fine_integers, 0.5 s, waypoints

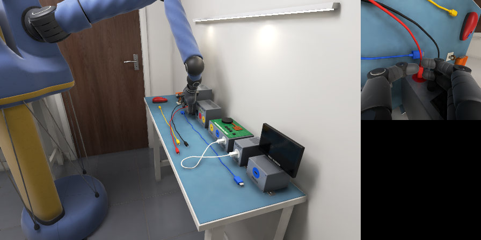R 529 -699 41, 41 41 -81, 53 62 58, 4, tips 0 -15 158, 15 9 159, -15 13 160. Base. Camera -471 -1287 491, 77 48 -42, 53 -85 0
52920,-69898,4120,9867,25987,8130,399,0,-1532,15841,1517,927,15872,-1517,1308,16030,0,0,0

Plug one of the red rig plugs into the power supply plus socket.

52814,-69729,4120,9889,26024,8154,0,0,766,14243,1517,-772,14873,-1517,-797,14829,-6,20,-2
